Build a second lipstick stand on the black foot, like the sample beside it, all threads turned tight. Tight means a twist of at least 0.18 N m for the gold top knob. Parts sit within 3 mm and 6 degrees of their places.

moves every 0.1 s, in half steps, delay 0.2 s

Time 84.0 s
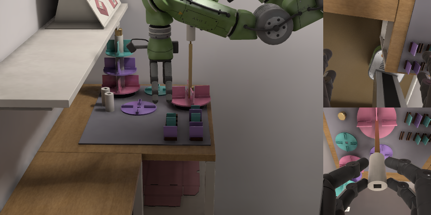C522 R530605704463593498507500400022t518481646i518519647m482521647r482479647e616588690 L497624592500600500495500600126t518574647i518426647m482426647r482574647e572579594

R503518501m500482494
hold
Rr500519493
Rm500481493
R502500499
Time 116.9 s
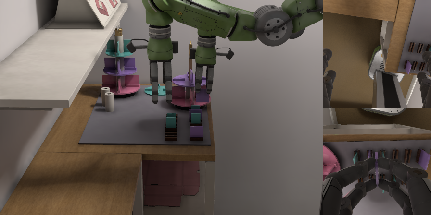C522 R533647660494600499496499400000t518492646i518507646m482507646r482493646e606600687 L497624592500600500495500600126t518574647i518426647m482426647r482574647e572580594

R529464620502496499500
R518468621502494499500
R498476613502492499500
R481486597504492498500
R472500570504492498500
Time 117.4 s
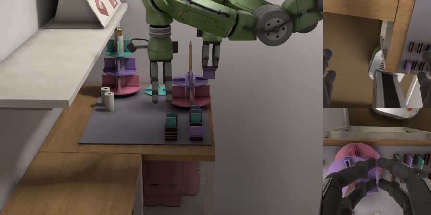C522 R540637691494600498500498400000t518492646i518507646m482507646r482493646e618596691 L497624592500600500495500600126t518574647i518426647m482426647r482574647e572580594

R474512542504494498500
R483512520502496499500
Re498492501
hold
hold
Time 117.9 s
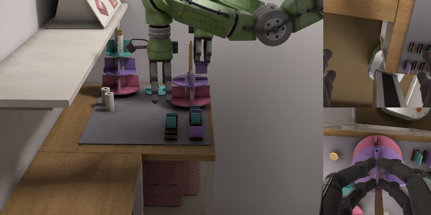C522 R534638704496600499505499400000t518492646i518507646m482507646r482493646e610594691 L497624592500600500495500600126t518574647i518426647m482426647r482574647e572580594

R499506498
R497514499499500503500
R497518499
R500516500
R502510499500500500500
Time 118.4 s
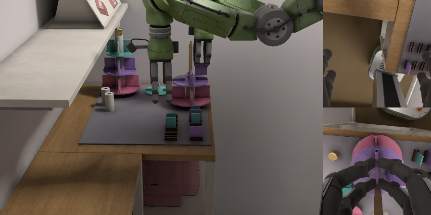C522 R534640704495600499505499400000t518492646i518507646m482507646r482493646e611595691 L497624592500600500495500600126t518574647i518426647m482426647r482574647e572580594

hold
hold
hold
R503504501
R504508500
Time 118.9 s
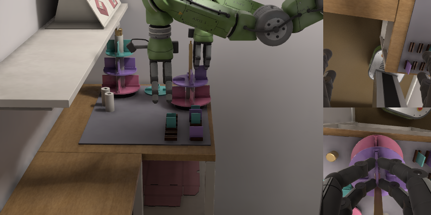C522 R534642704495600499505499400000t518492646i518507646m482507646r482493646e611595691 L497624592500600500495500600126t518574647i518426647m482426647r482574647e572580594

R504508500
R504506500t500510495i500486493m500485493r500515493
Rt500503499i500495498m500495498r500505498
Rt500499500i500501500m500501500r500499500
Rt500499500i500501500m500501500r500499500
